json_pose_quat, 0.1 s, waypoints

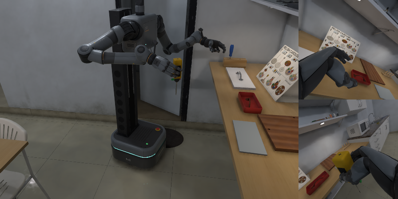R 469 -378 267, 71 51 -49, 61 -79 7, 36, tips 23 18 124, 26 71 125, 6 70 124, -14 68 121. L 599 120 258, 51 -78 -37, -84 -55 0, 68, tips 17 -4 124, 27 -89 125, 6 -89 125, -13 -40 66. Base. Camera 823 -1461 702, -38 79 -48, 90 43 -1
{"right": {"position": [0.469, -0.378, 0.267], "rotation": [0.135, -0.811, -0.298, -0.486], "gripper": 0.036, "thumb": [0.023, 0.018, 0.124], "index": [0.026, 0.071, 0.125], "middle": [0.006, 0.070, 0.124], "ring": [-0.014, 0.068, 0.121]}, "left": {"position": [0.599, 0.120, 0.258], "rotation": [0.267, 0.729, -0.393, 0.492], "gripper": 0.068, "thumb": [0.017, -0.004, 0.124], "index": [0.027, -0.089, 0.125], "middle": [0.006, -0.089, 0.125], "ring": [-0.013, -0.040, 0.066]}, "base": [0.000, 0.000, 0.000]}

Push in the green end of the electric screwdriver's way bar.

{"right": {"position": [0.471, -0.386, 0.265], "rotation": [0.135, -0.812, -0.294, -0.486], "gripper": 0.021, "thumb": [0.025, 0.049, 0.115], "index": [0.025, 0.054, 0.120], "middle": [0.006, 0.061, 0.121], "ring": [-0.014, 0.064, 0.120]}, "left": {"position": [0.601, 0.112, 0.259], "rotation": [0.266, 0.731, -0.394, 0.490]}, "base": [0.074, 0.005, 0.168]}
